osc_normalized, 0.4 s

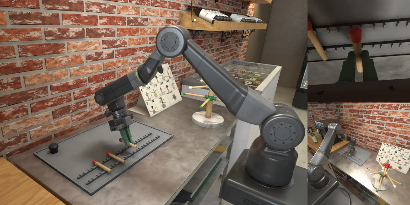R 596 118 62, -42 0 -91, 0 -100 0, 11. Base. Camera 18 759 577, 54 -76 -35, -81 -59 5

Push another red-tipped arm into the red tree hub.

[0.003, -0.001, 0.025, 0.000, 0.000, 0.000, 1.00, 0.000, 0.000, 0.000]
